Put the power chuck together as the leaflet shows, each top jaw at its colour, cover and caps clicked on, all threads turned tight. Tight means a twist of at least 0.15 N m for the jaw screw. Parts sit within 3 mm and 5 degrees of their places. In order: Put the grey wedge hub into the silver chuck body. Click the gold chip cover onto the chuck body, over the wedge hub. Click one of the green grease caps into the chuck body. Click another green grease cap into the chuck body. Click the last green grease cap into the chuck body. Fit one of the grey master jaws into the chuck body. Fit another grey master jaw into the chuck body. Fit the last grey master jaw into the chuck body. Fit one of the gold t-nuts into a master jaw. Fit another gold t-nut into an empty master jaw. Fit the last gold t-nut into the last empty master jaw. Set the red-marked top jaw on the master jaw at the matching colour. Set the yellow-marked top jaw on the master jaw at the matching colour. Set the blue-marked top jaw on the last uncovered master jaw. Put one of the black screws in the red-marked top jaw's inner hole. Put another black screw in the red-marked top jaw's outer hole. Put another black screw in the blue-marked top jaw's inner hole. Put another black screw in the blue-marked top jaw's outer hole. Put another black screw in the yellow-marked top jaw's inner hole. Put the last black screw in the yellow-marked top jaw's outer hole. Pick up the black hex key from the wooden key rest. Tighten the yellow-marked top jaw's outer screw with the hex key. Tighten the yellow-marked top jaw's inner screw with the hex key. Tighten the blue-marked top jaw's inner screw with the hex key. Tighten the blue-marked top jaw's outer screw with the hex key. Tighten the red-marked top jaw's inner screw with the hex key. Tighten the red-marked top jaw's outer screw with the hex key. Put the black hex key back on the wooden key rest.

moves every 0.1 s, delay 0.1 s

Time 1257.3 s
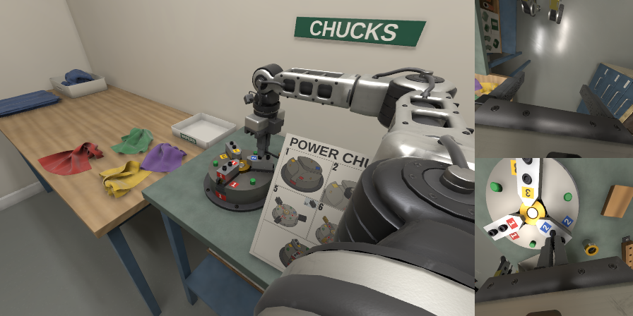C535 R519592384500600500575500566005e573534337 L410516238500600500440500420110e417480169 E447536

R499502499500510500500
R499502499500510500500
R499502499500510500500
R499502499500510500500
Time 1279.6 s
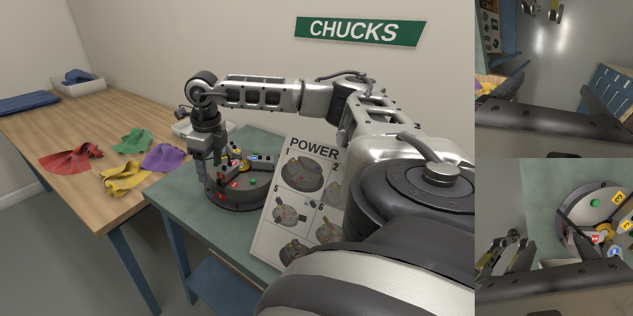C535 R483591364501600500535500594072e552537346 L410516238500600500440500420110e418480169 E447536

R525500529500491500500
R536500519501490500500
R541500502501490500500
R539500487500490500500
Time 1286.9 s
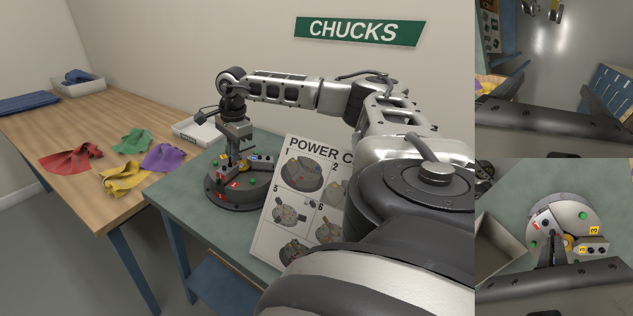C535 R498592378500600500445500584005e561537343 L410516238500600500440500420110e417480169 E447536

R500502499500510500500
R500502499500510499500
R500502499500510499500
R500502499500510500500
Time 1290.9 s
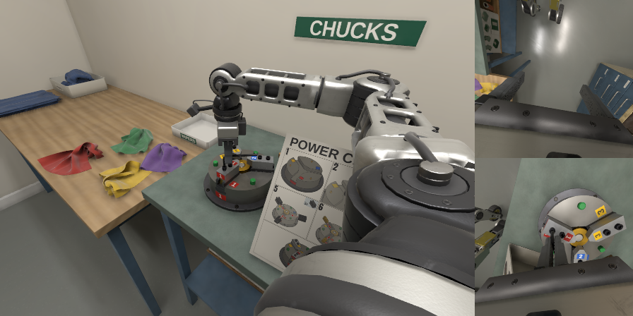C535 R494590371500600500494500600005e561537343 L410516238500600500440500420110e417480169 E447536

R500503500
R500502500500503500500
R500502499500507500500
R500502499500508500500
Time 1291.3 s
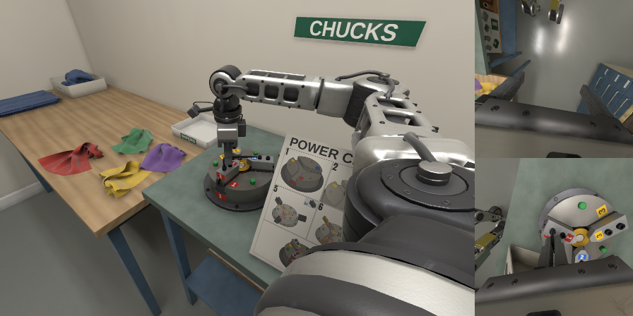C535 R494590371499600500497500600005e561537343 L410516238500600500440500420110e417480169 E447536

R500502499500508499500
R500501499500508500500
R500501499500507500500
R500502500500503500500
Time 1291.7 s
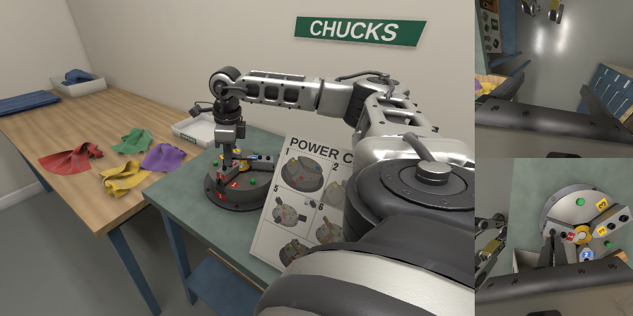C535 R494591371500600500509500600005e561537343 L410516238500600500440500420110e417480169 E447536

R500503501500498500500
R500502500500498500500
R500501500500501500500
hold
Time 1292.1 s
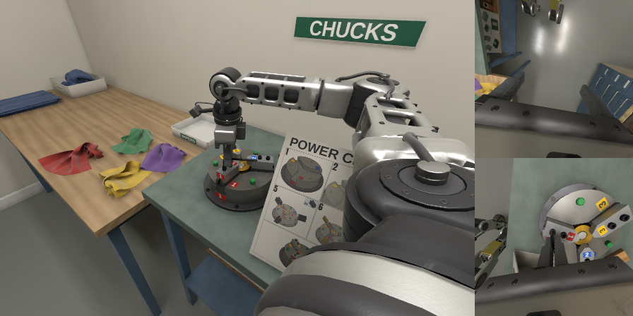C535 R494591371499600500509500600005e561537343 L410516238500600500440500420110e417480169 E447536

hold
R500502500500500500540
R500502500500500500540
R500500500500500500540
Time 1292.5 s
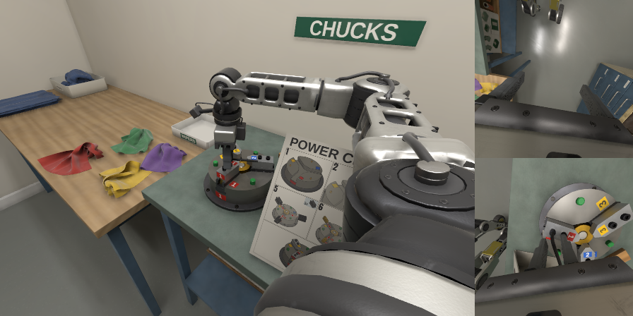C535 R494592371499600500510500599041e561537343 L410516238500600500440500420110e417480169 E447536

R500499500500500500527
hold
hold
R501500499
R507499494500498500500
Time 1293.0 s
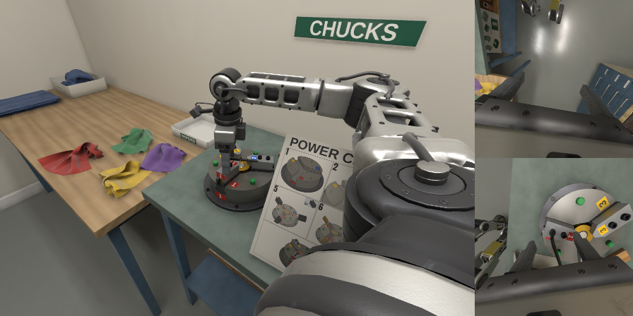C535 R495592370499600500510500599072e561537343 L410516238500600500440500420110e417480169 E447536

R513497488500496499500
R516498482500496500500
R513499476500495500500
R504500469500494500500
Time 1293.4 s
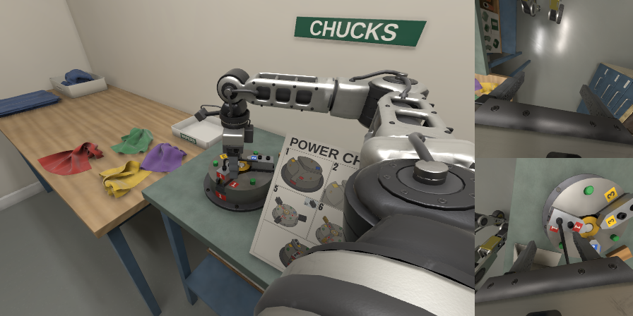C535 R500591365500600500505500600072e566536341 L410516238500600500440500420110e417480169 E447536

R493500466500493500500
R479501471500493500500
R469500482500493500500
R465500499499493500500
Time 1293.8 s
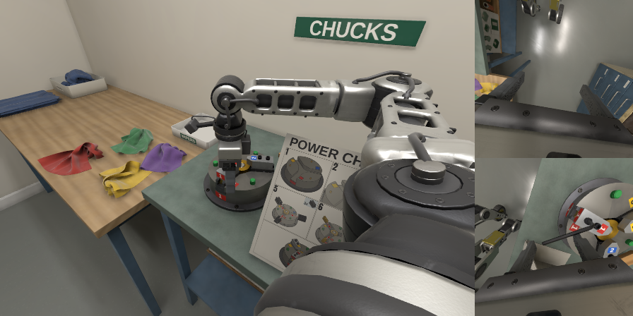C535 R495591352500600501495499600072e567536340 L410515238500600500440500420110e417480169 E447536

R467500515499492500500e466503514
R479501529500492500500
R493500537501493500500
R511500537500493500500
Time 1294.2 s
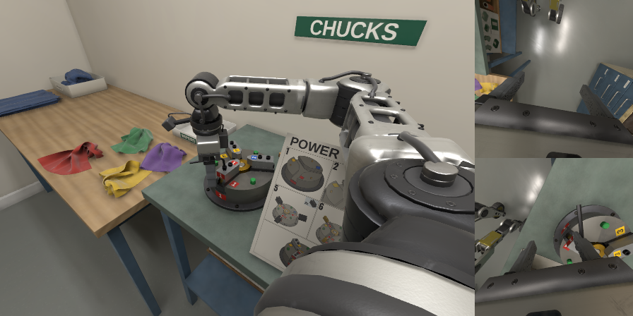C535 R484591360500600500484500599072e555537345 L410515238500600500440500420110e418480169 E447536

R526500532500492500500
R537500518501493500500
R541500502501493500500
R536500485500493500500
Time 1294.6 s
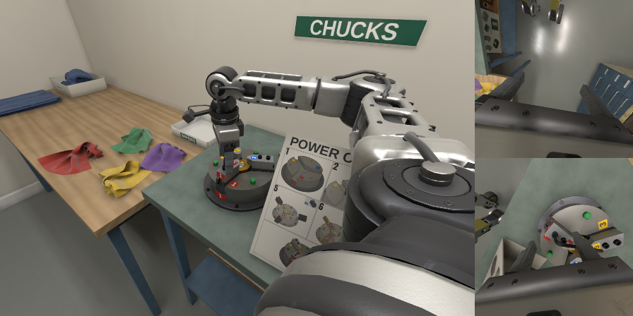C535 R495591370500600500473500596072e560537344 L410515238500600500440500420110e418480169 E447536

R527500472500493500500
R511500465500492500500
R495501464500492500500
R479501471499493500500
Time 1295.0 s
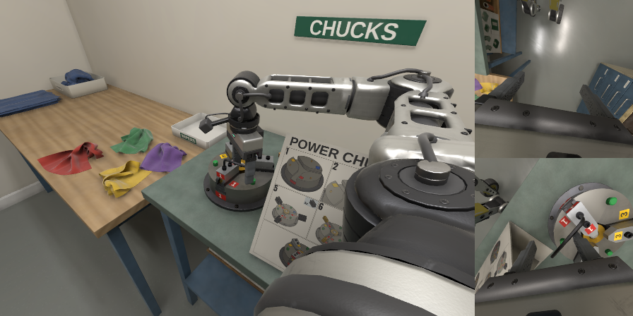C535 R504591359500600501462499593072e572534337 L410515238500600500440500420110e417480169 E447536

R469500483499493500500
R465500501500493500500
R467500517500493500500
R478500530500492500500
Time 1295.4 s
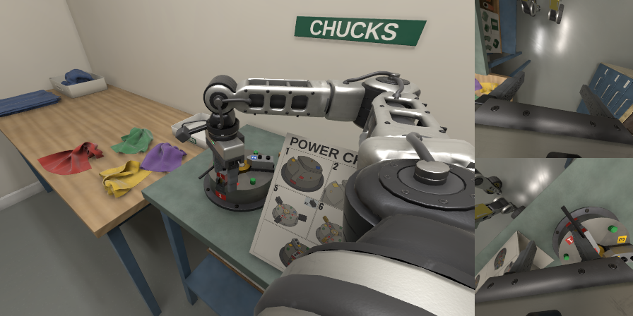C535 R491591354500600500453500588072e564536342 L410515238500600500440500420110e417480169 E447536

R492500537500492500500
R511500538500493500500
R525500532500493500500
R536500518501493500500
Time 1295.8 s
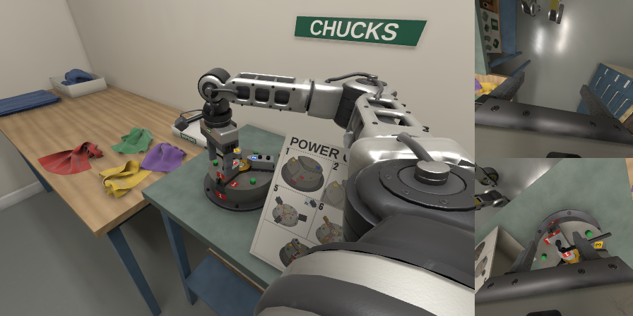C535 R491591369500600500443500582072e557538345 L410515238500600500440500420110e418480169 E447536

R541500503501493500500
R536500486500493500500
R527501473500492500500
R511501465500492500500
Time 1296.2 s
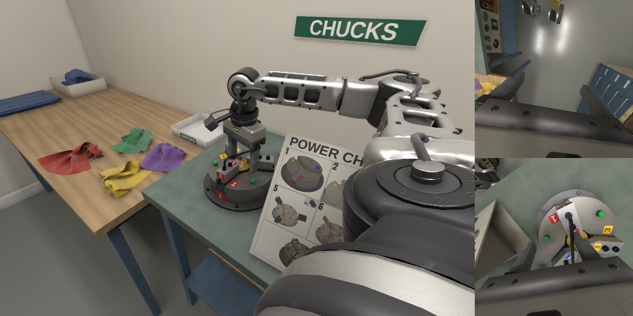C535 R506591368500600500435500576072e570535339 L410515238500600500440500420110e417480169 E447536

R495500465500493500500
R478500473500493499500
R467501484499493499500
R464501501499493500500e468507519
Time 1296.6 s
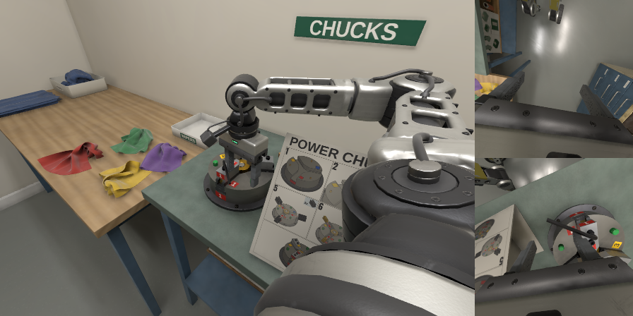C535 R500591355500600500426500567072e570535339 L410515238500600500440500420110e417480169 E447536

R467500517500492500500e468505516
R478499531500492500500e474502512
R492500539500493500500
R510500539500493501500
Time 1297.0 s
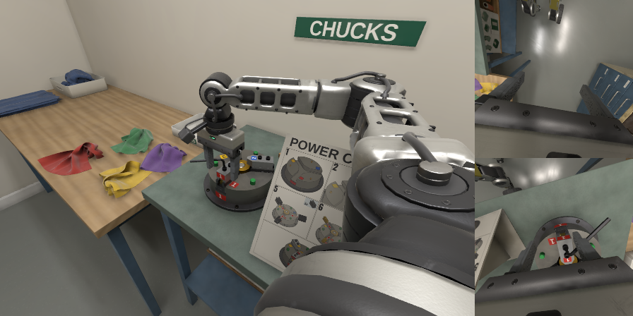C535 R490592366501600500419501558072e559537344 L410516238500600500440500420110e417480169 E447536

R524500532500492501500
R536500519501493500500
R540500504501493500500
R535500486500493500500
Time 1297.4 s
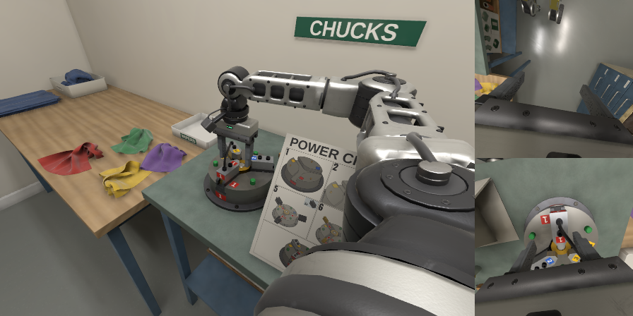C535 R503592375500600500413500549072e567536340 L410516238500600500440500420110e417480169 E447536

R525500473500493500500
R509500466500492500500
R494500465500492500500
R478501473500493499500
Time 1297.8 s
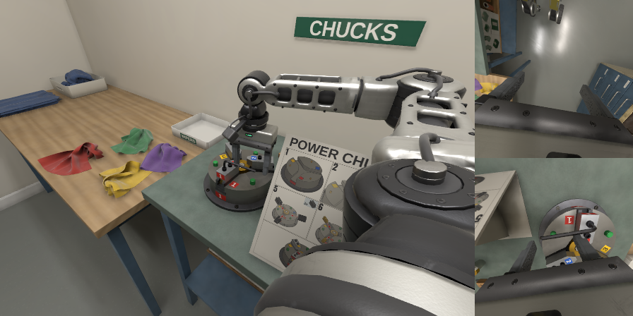C535 R509592364499600500408499540072e575534336 L410516238500600500440500420110e417480169 E447536

R467501485499493499500
R463501502499493500500
R466500518500493500500
R477500532500492500500
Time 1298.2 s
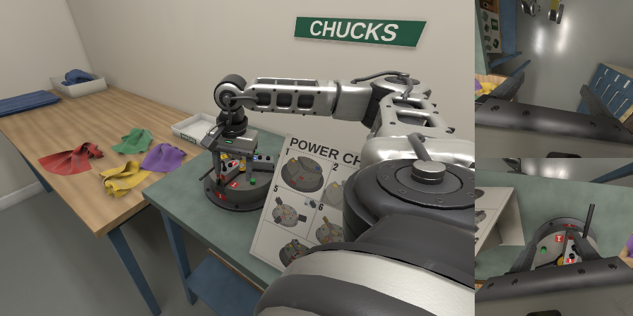C535 R496592360500600500405500530072e567536340 L410516238500600500440500420110e417480169 E447536

R491500539500492500500
R509500539500493501500
R522500533500493501500
R525500521501495500500
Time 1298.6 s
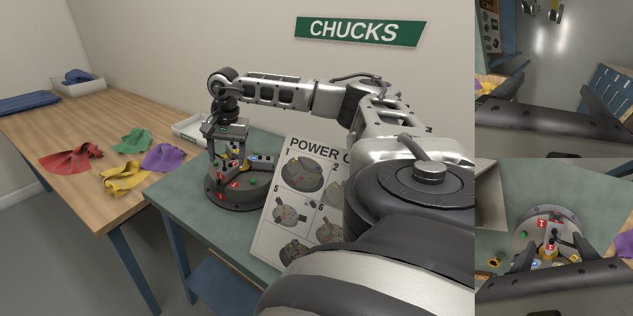C535 R495592376500600499402500519072e559538344 L410516238500600500440500420110e418480169 E447536

R518500509501496500500
R501500497499498500500
R485500489498500500488
R477500486498500500500
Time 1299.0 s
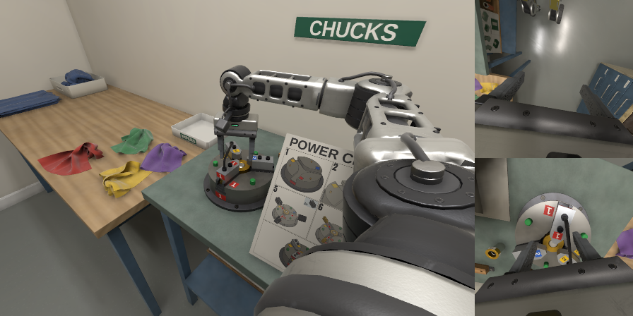C535 R498592377500600498401500514061e561538343 L410516238500600500440500420110e417480169 E447536

R478500487498500500474e486498506
R487500492498500500500e492497503
R496500497e497500501
hold
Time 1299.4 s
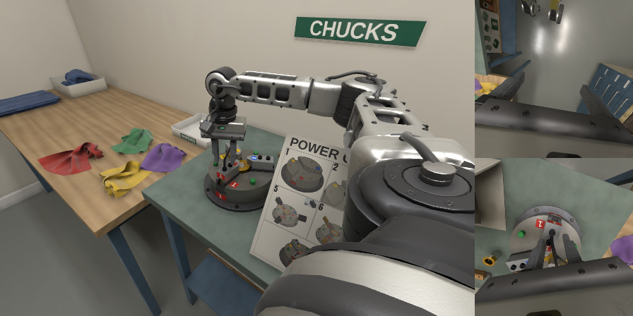C535 R492592374500600496401500514035e557537345 L410516238500600500440500420110e417480169 E447536

R500500500500500500466
hold
hold
hold
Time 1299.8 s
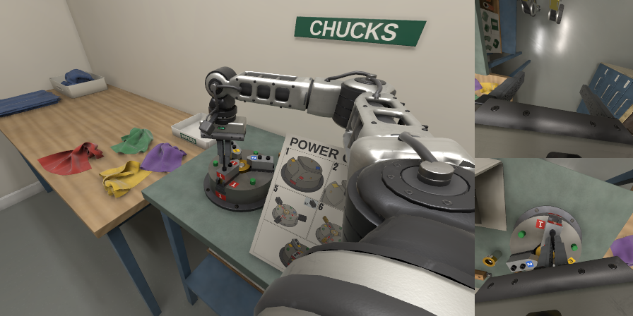C535 R492592374500600496401500514005e557537345 L410515238500600500440500420110e417480169 E447536

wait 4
R499500501
hold
hold
hold
R500501500501508500500
R500502500502516500500
R501502500502522500500
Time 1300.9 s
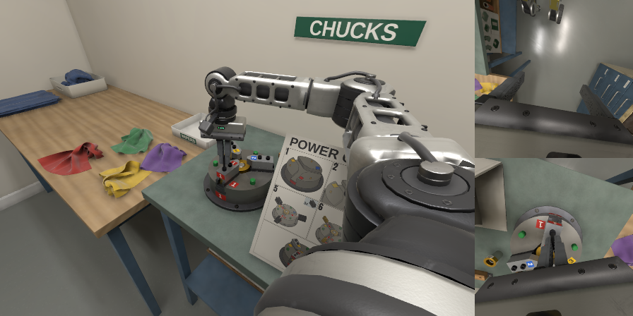C535 R492592374500600496402501518005e557538345 L410515238500600500440500420110e417480169 E447536

R501502499502525500500
R501502499502526500500
R501502499502526500500
R501502499501526500500
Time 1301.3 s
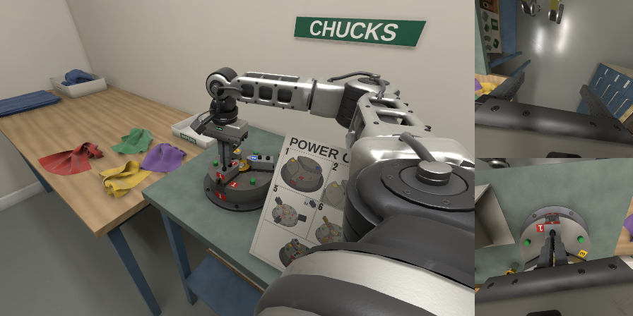C535 R493592373500600499414500550005e558537344 L410515238500600500440500420110e417480169 E447536

R501502499500526500500
R501502498500526500500
R501502498500526500500
R501502498500527501500
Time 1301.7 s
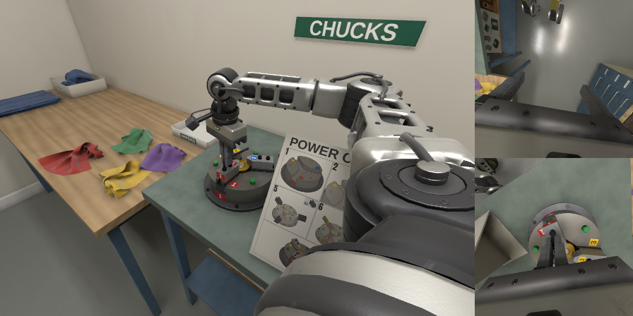C535 R493592373500600500438500578005e559538344 L410515238500600500440500420110e417480169 E447536

R501502498500527501500
R500502498500527500500
R500502498500526500500
R500502498500520501500
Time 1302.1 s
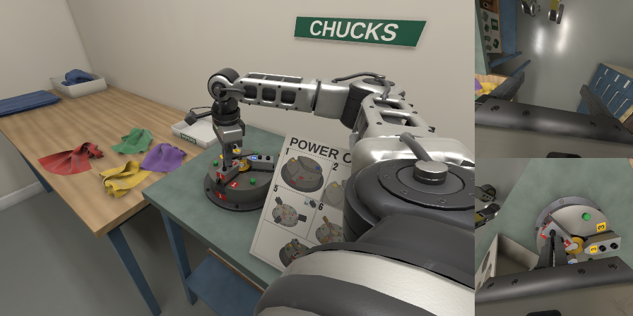C535 R494592372501600500471500596005e560538344 L410515238500600500440500420110e417480169 E447536

R500502499500514501500
R500502499500511501500
R500502499500511500500
R500502499500511500500
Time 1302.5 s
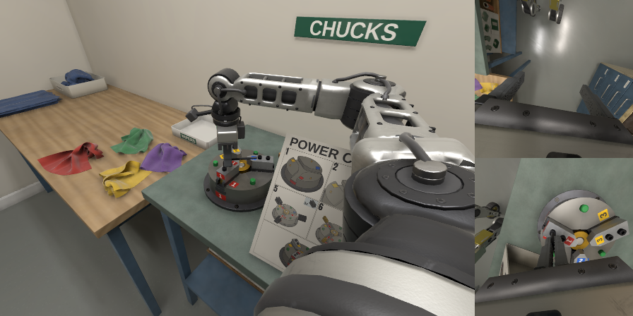C535 R494592371500600500492500600005e560538344 L410515238500600500440500420110e417480169 E447536

R500502499500510501500
R500502499500510501500
R500502499500511500500
R499502499500511500500
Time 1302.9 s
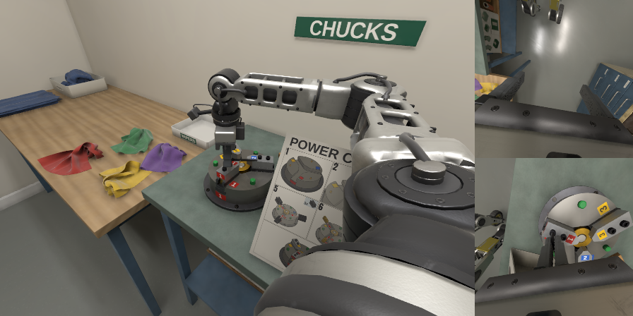C535 R494592371500600500506500600006e560538344 L410515238500600500440500420110e417480169 E447536

R500500500500498500500
hold
hold
hold
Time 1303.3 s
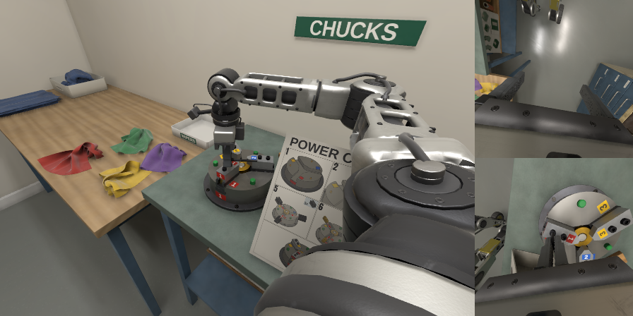C535 R494592371500600500505500600005e560538343 L410515238500600500440500420110e417480169 E447536

hold
R500500500500499500500
R500499500
R500497500500499500500
R500494500
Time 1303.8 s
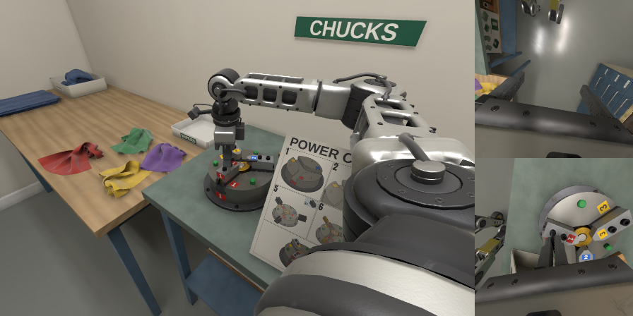C535 R494592371500600500505500600005e560538343 L410515238500600500440500420110e417480169 E447536

R500493500
R500494500
R500495500
R500496500
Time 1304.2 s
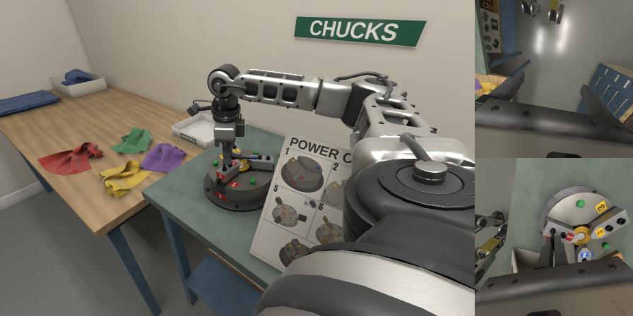C535 R494589371500600500504500600005e560537343 L410515238500600500440500420110e417480169 E447536

hold
R500499500
hold
hold
R501500508500493500500
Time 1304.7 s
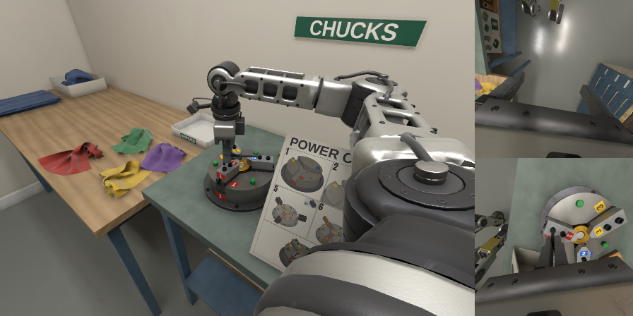C535 R494588371500600500504500600005e560537344 L410515238500600500440500420110e417480169 E447536

R503500517500484500500
R505500527500475500500
R506500534500469500500
R506500538500465500500
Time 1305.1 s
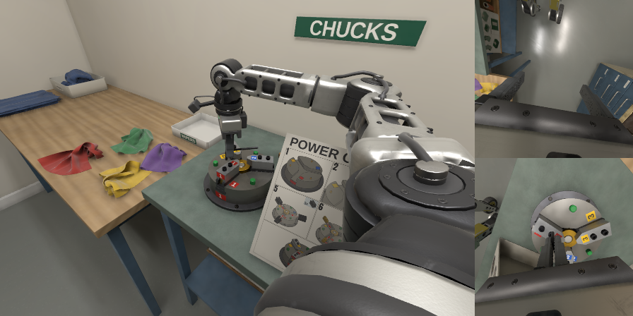C535 R495588379500600500477500597005e559538344 L410515238500600500440500420110e417480169 E447536

R507501540500463500500
R507501538501463500500
R506500535501466500500
R504500527501474500500
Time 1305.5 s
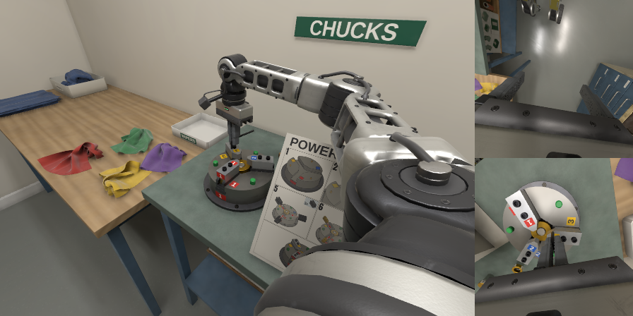C535 R498589396500600500431500572005e551538346 L410515238500600500440500420110e417480169 E447536

R503500518501483500500
R502500509500491500500
R501500503500497500500
hold
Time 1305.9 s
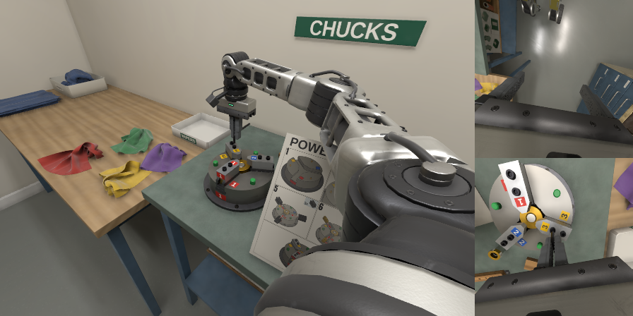C535 R499589403500600500417500556005e545539348 L410515238500600500440500420110e417480169 E447536

R500500499
hold
hold
hold
R500502500
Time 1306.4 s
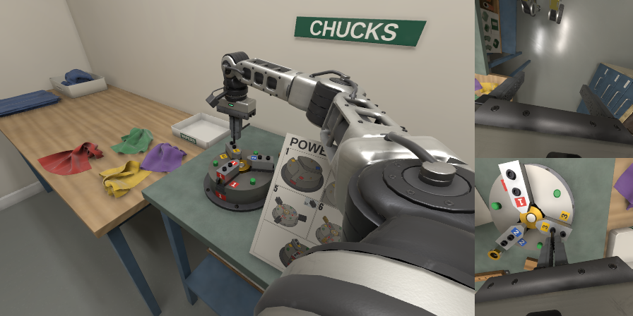C535 R499589402500600500417500556005e546539348 L410515238500600500440500420110e417480169 E447536

R500504499500500499500
R500505499
R500504500
R500504500500501500500
